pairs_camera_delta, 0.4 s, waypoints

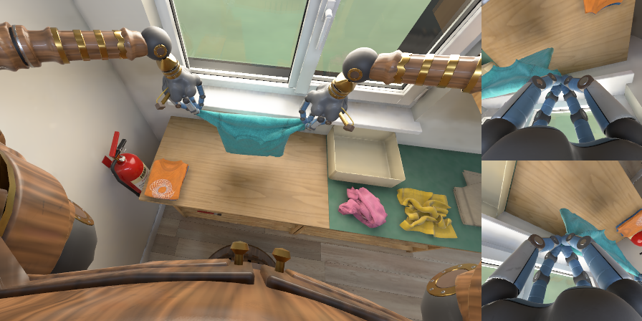R 257 -144 806, -16 34 93, -93 -37 -2, 4, tips 0 -12 180, 11 -1 180, -2 12 179, -11 -1 180. L -178 -207 840, 19 39 90, -94 33 5, 2, tips 0 10 180, 12 -2 181, -1 -11 180, -8 0 182. Base. Camera 1892, 0 -47 -88

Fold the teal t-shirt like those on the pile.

R: position x=+0 y=-17 z=-34 grip=-4 thumb thumb_x=+0 thumb_y=+28 thumb_z=-19 index index_x=-40 index_y=+1 index_z=-31 middle middle_x=+2 middle_y=-38 middle_z=-29 ring ring_x=+39 ring_y=+1 ring_z=-30 | L: position x=+0 y=-16 z=-34 grip=-2 thumb thumb_x=+0 thumb_y=-29 thumb_z=-20 index index_x=-42 index_y=+2 index_z=-32 middle middle_x=+1 middle_y=+41 middle_z=-32 ring ring_x=+42 ring_y=+0 ring_z=-33 | base forward=+0 left=+0 turn_left=+0.0
